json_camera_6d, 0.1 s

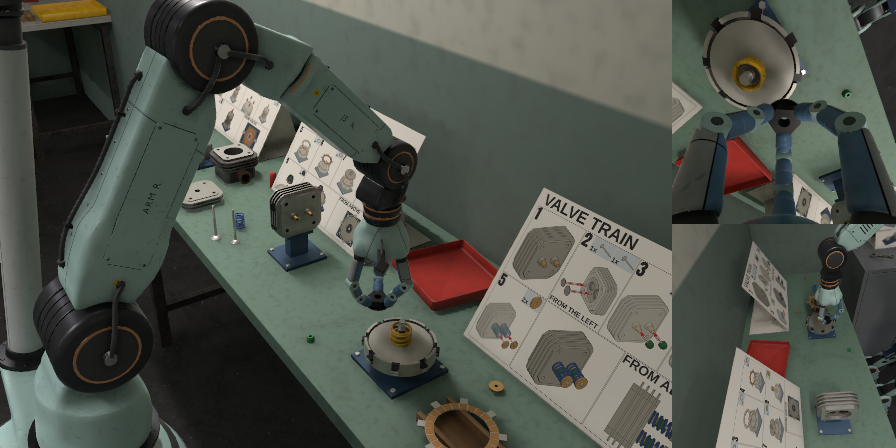R 71 120 1089, -1 87 50, -84 -28 47, 25, tips 0 -20 146, 18 10 146, -18 10 146. Base. Camera 769, 1 -87 -50
{"arm": {"position": [0.071, 0.120, 1.089], "rotation": [-0.546, 0.414, -0.728, -0.838, -0.279, 0.470], "gripper": 0.025, "thumb": [0.000, -0.020, 0.146], "index": [0.018, 0.010, 0.146], "middle": [-0.018, 0.010, 0.146]}, "base": [0.000, 0.000, 0.000]}

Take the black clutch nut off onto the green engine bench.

{"arm": {"position": [0.060, 0.114, 1.099], "rotation": [-0.671, 0.372, -0.642, -0.742, -0.345, 0.575], "gripper": 0.010, "thumb": [0.000, -0.008, 0.141], "index": [0.005, 0.001, 0.139], "middle": [-0.007, 0.002, 0.140]}, "base": [0.000, 0.000, 0.000]}
